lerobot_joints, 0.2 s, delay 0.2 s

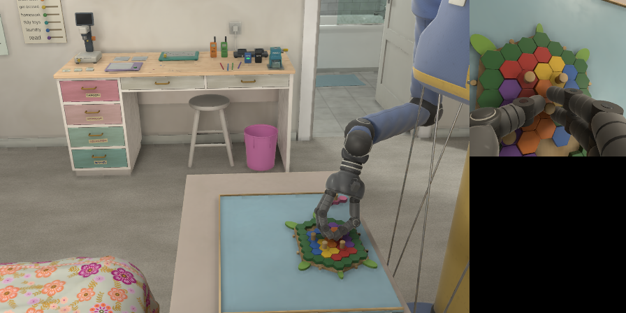R joints -22 16 -18 126 -30 -66 77, 454 -56 52, 42 29 -86, 87 -40 29, 2, tips 0 -14 175, 15 7 176, -15 14 179. Torso joints 869. Camera 1095 912 833, -31 -85 -43, -94 35 -1
{"j1.pos": -22.2, "j2.pos": 15.7, "j3.pos": -18.1, "j4.pos": 125.8, "j5.pos": -30.4, "j6.pos": -66.0, "j7.pos": 76.7, "grip.pos": 2, "thumb_x.pos": 0.0, "thumb_y.pos": -14.4, "thumb_z.pos": 175.1, "index_x.pos": 15.2, "index_y.pos": 7.2, "index_z.pos": 176.0, "middle_x.pos": -15.2, "middle_y.pos": 13.9, "middle_z.pos": 178.8, "t1.pos": 869.1}

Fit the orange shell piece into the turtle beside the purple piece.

{"j1.pos": -22.7, "j2.pos": 16.2, "j3.pos": -20.0, "j4.pos": 126.4, "j5.pos": -23.6, "j6.pos": -66.5, "j7.pos": 73.6, "grip.pos": 14, "thumb_x.pos": 0.0, "thumb_y.pos": -24.9, "thumb_z.pos": 176.5, "index_x.pos": 15.2, "index_y.pos": 19.2, "index_z.pos": 177.0, "middle_x.pos": -15.2, "middle_y.pos": 22.3, "middle_z.pos": 178.3, "t1.pos": 869.0}
